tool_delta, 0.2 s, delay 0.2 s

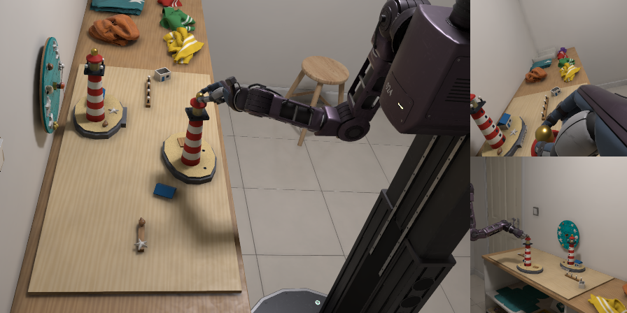R 33 755 1132, -84 53 10, 12 0 99, 5, tips 10 27 103, 14 53 106, 5 36 54, -8 33 49, -17 33 44. Base. Camera 1032, 11 64 76, 99 -17 0

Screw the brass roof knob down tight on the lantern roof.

R499501500500500500506t500495500i500505500m500500501r500500500l500500501 B500500500
